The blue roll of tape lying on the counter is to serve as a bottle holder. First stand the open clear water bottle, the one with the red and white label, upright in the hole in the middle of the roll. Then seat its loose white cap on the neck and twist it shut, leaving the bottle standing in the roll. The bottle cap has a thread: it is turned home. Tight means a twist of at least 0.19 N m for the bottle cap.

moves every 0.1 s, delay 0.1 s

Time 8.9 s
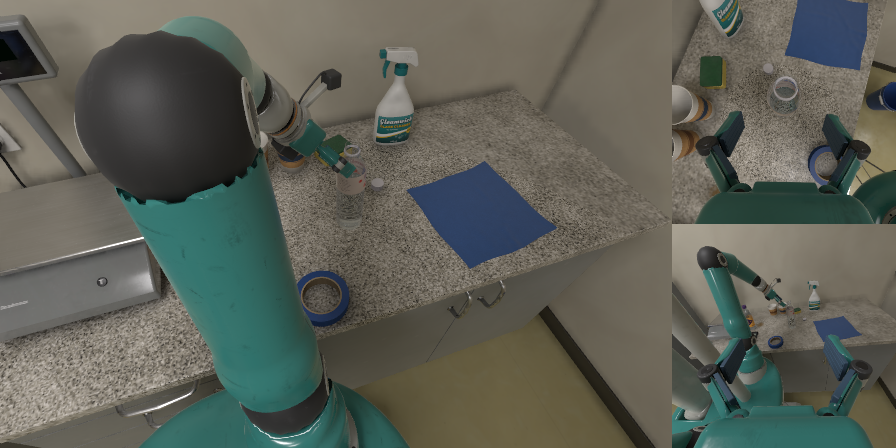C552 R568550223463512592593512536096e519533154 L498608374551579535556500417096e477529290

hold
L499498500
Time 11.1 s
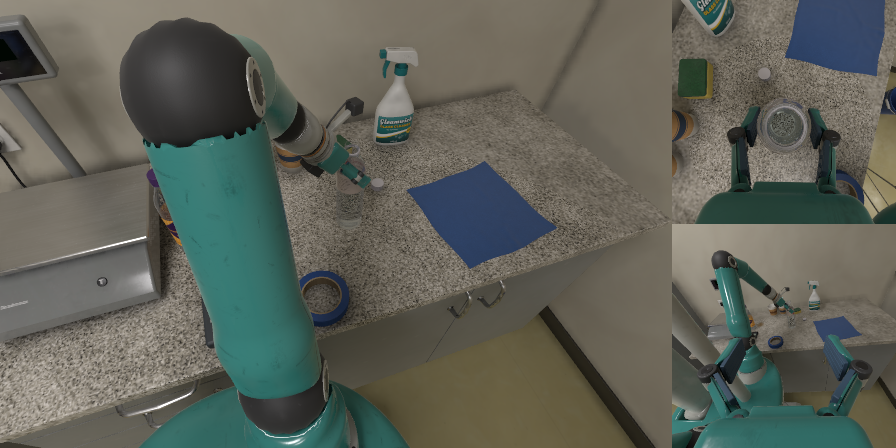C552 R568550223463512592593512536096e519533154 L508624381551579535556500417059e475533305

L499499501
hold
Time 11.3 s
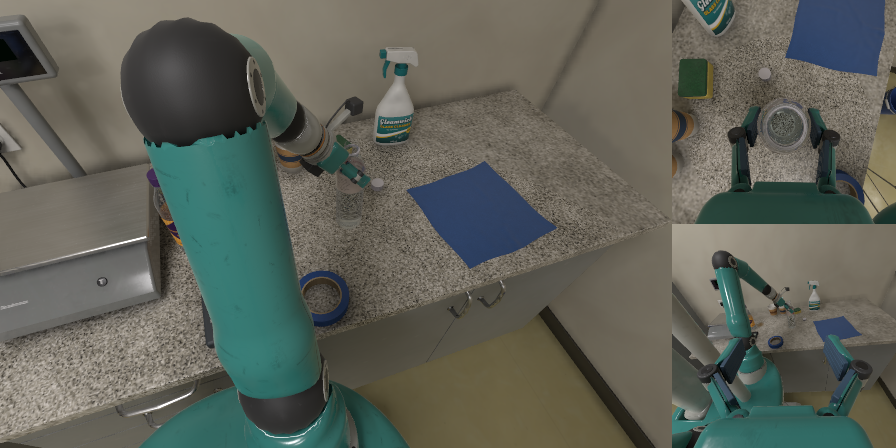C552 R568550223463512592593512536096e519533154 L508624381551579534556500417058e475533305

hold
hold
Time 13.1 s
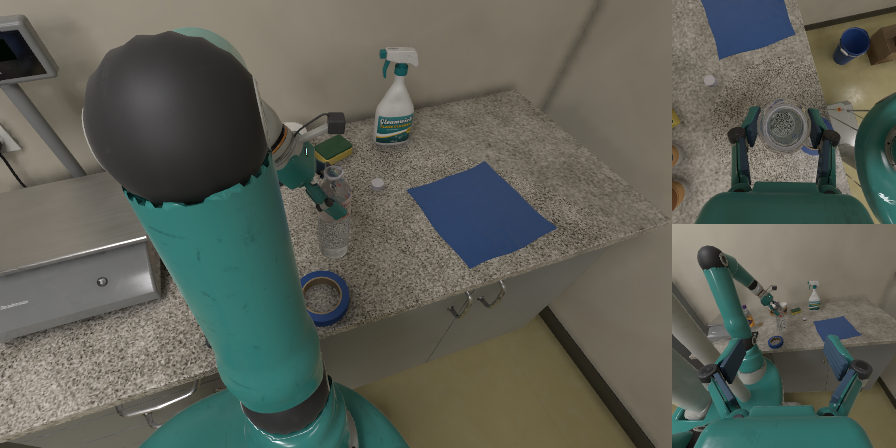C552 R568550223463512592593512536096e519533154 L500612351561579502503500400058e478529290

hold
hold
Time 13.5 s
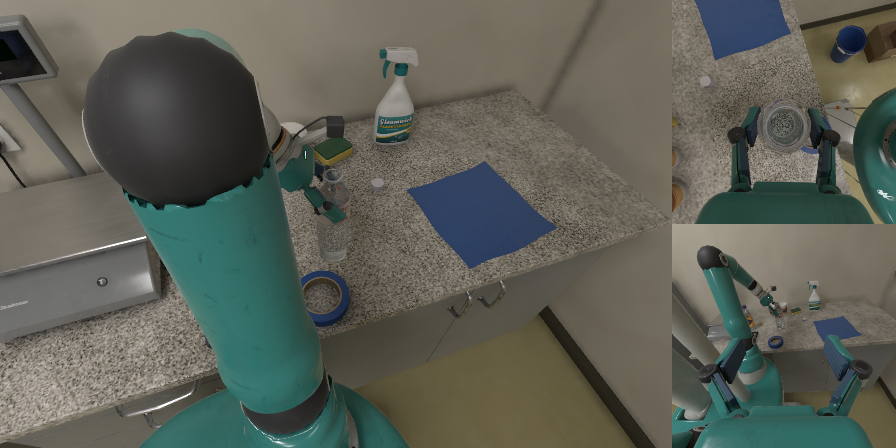C552 R568550223463512592593512536096e519533154 L499612350561579501501500400058e478529289

L493498478500504500500
L492498473500506500500
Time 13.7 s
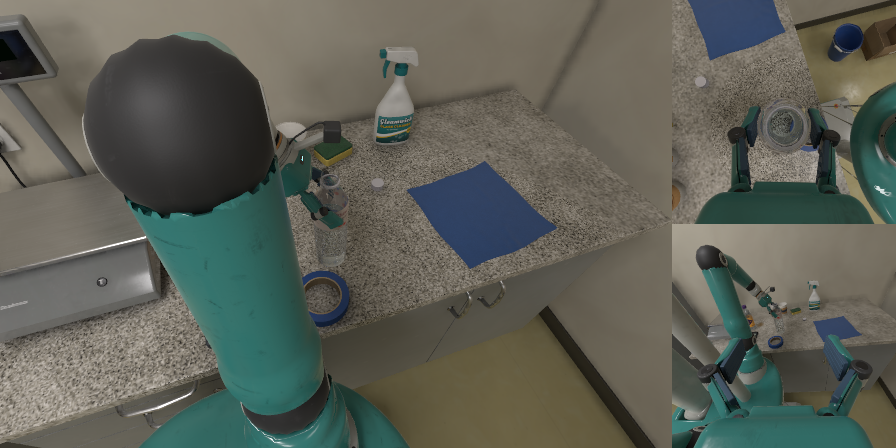C552 R568550223463512592593512536096e519533154 L498612346562579499499500400058e479529288

L491498470500507500500
L491500470500507500500
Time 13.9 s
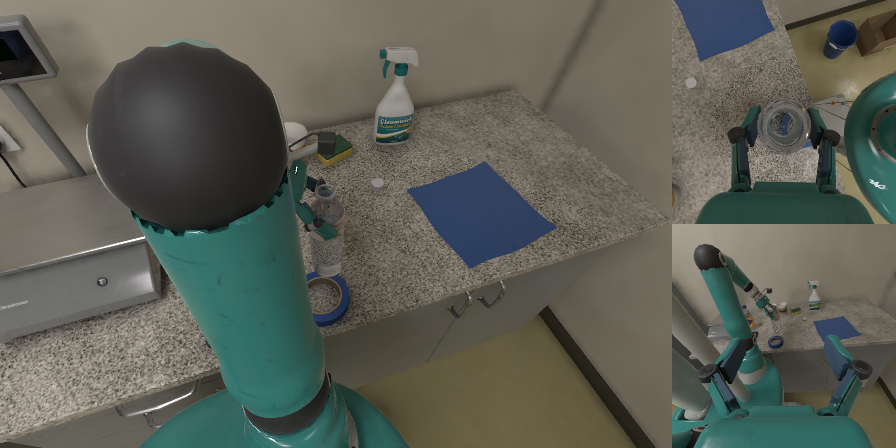C552 R568550223463512592593512536096e519533154 L496612340562579497494500400058e481528285

L492502474500506500500
L493505479499504500500
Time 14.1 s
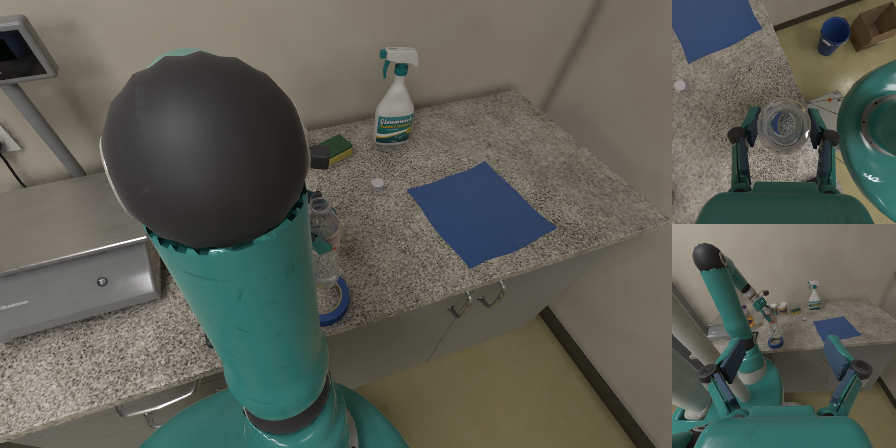C552 R568550223463512592593512536096e519533154 L494612333561579494489501401058e484528282

L496510487
L498515495
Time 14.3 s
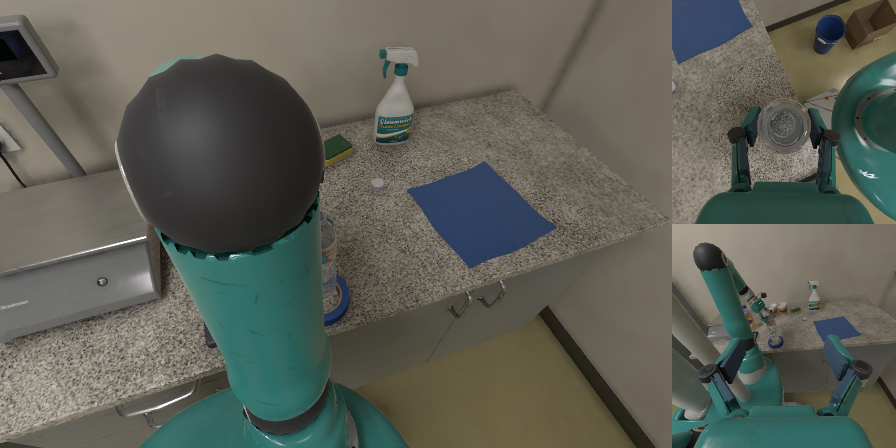C552 R568550223463512592593512536096e519533154 L493614329561579492487500401058e486528281

L499516499
L499516500
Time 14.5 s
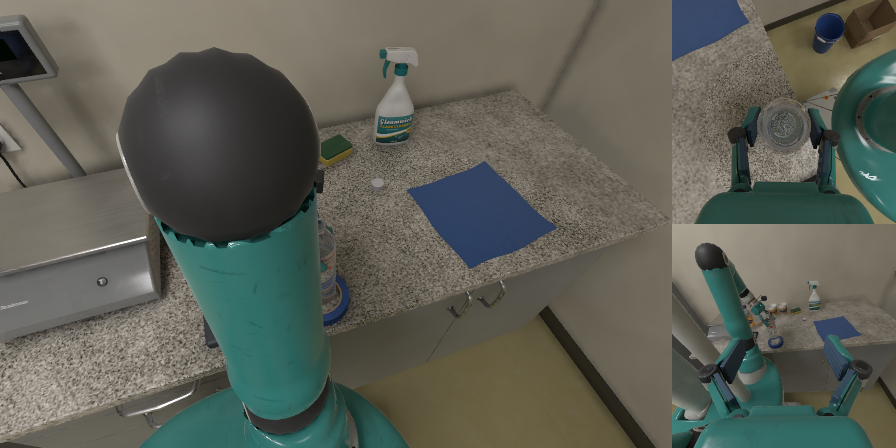C552 R568550223463512592593512536096e519533154 L493618328561579492487500401058e485528283

L499512499
L499508499
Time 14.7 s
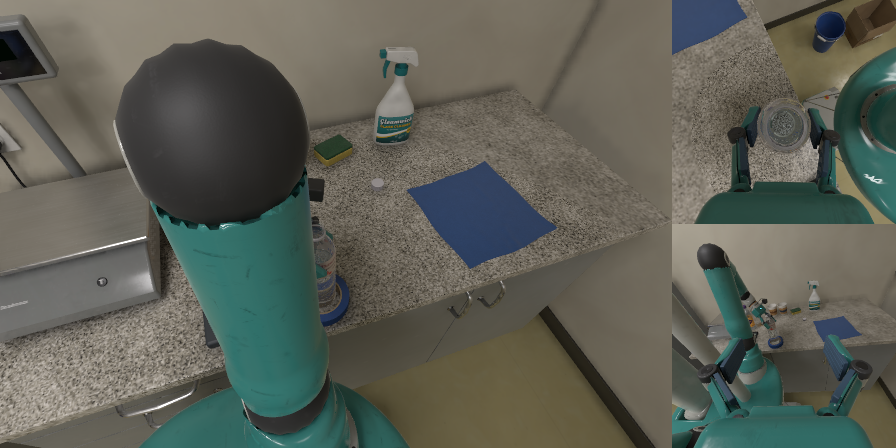C552 R568550223463512592593512536096e519533154 L493622328561578492487500401058e484528286

L500503500
hold
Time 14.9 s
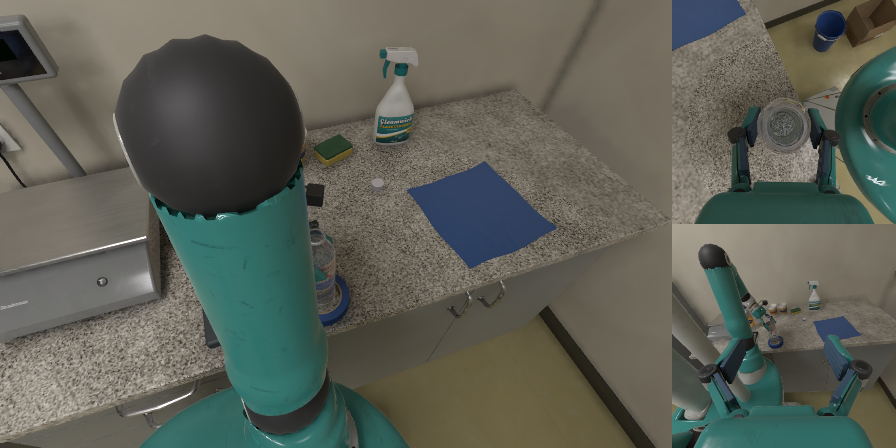C552 R568550223463512592593512536096e519533154 L493624328561578492487500401058e483528287

L500500500500500501500
hold
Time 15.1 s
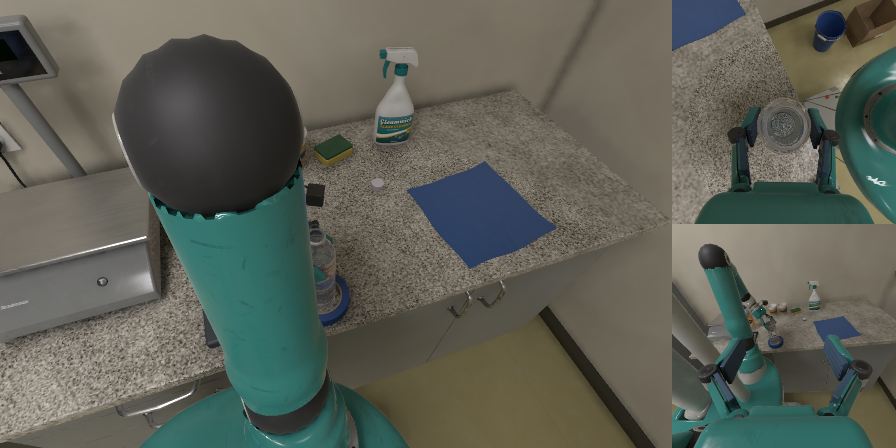C552 R568550223463512592593512536096e519533154 L493624328561579492487500401058e483528288

hold
L500498500500500500500
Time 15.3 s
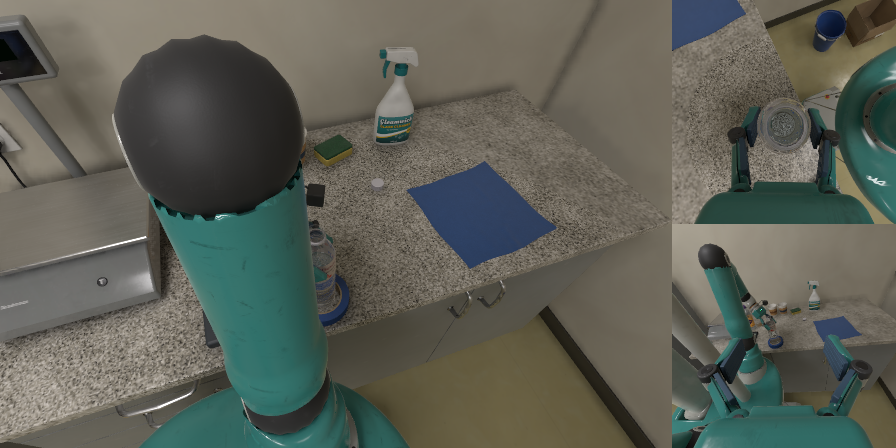C552 R568550223463512592593512536096e519533154 L493624328561579492487500401058e483528287

hold
hold
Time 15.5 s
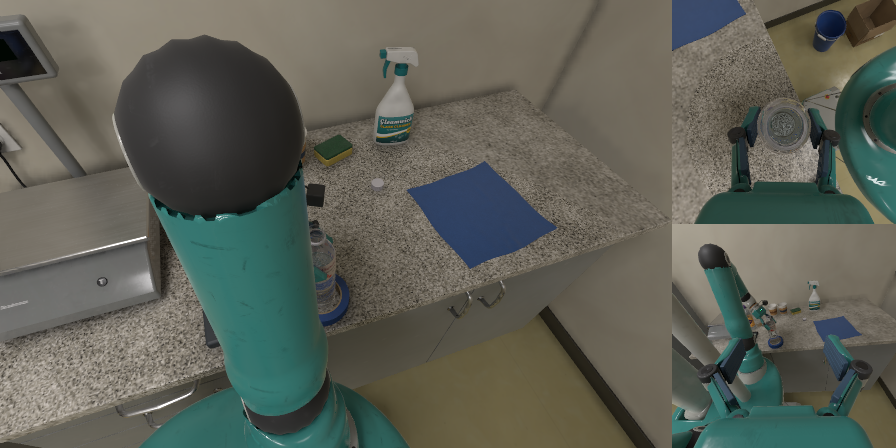C552 R568550223463512592593512536096e519533154 L493624328561579492487500401058e483528287

hold
L500499500500500500530
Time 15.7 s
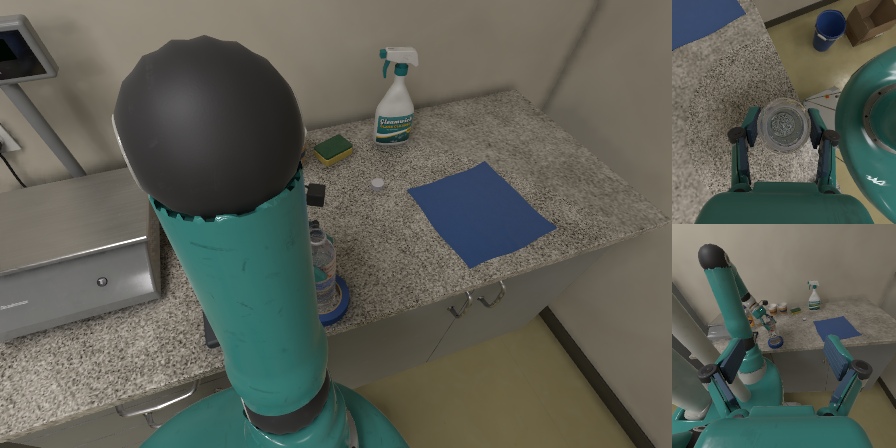C552 R568550223463512592593512536096e519533154 L493624328561579492487500401058e483528287

hold
hold
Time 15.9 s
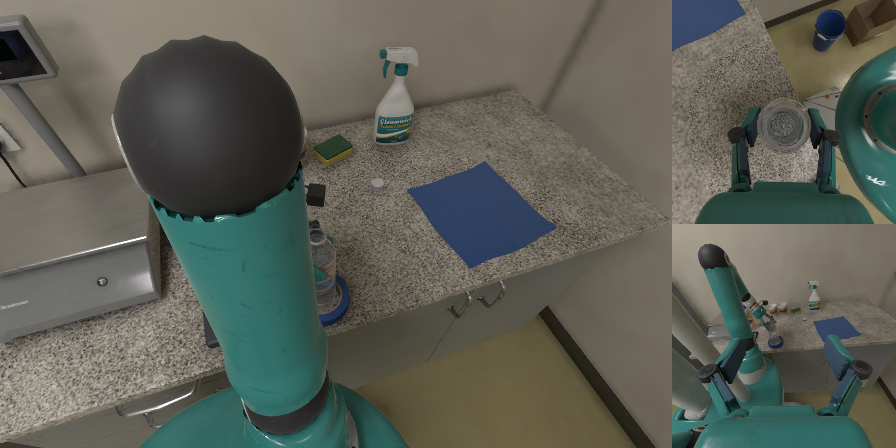C552 R568550223463512592593512536096e519533154 L493624328561579492487500401058e483528287

hold
hold
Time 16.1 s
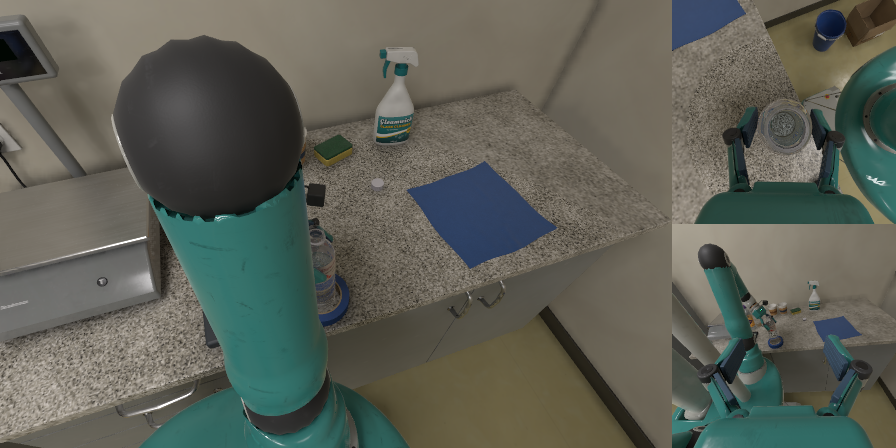C552 R568550223463512592593512536096e519533154 L493624328561579492487500401071e483528287

hold
L499499500
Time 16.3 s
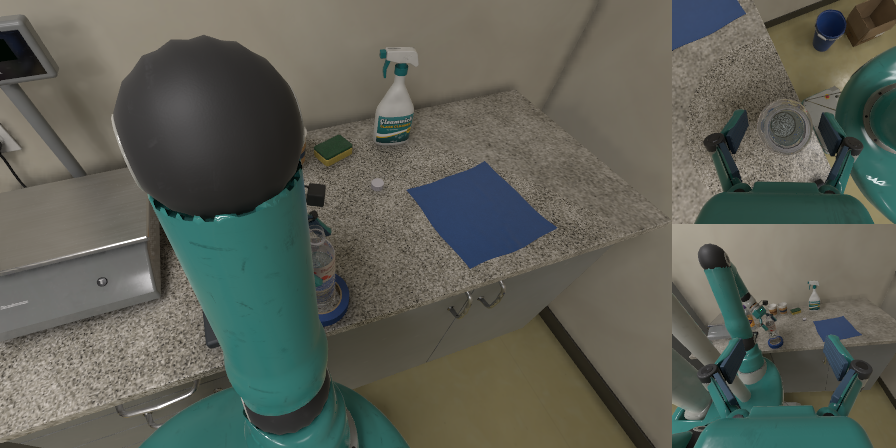C552 R568550223463512592593512536096e519533154 L493624328561579492487500401089e483528287

L495494501
L489487501
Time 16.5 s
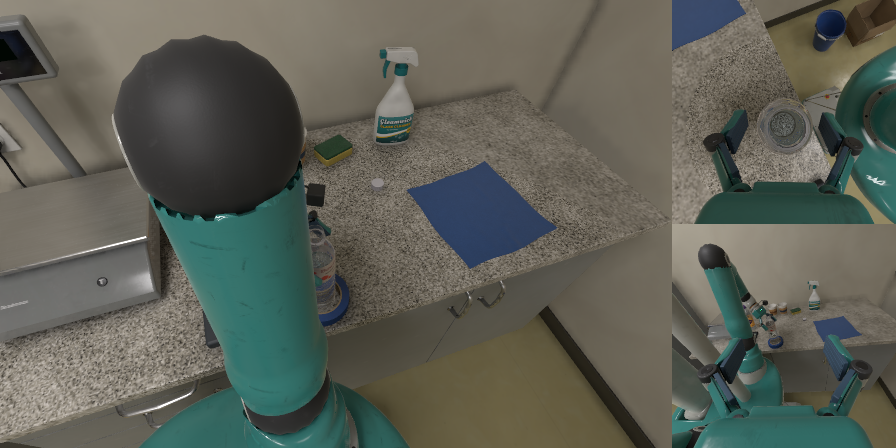C552 R568550223463512592593512536096e519533154 L493623328561579492487500401089e483528287

L482478502500501500500
L477471503
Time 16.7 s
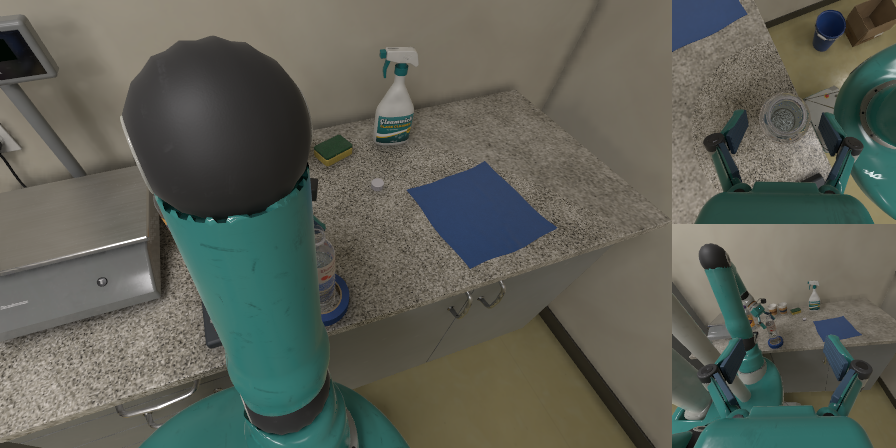C552 R568550223463512592593512536096e519533154 L490620329561579492487500401089e484528287

L477465510500501500500
L480461517
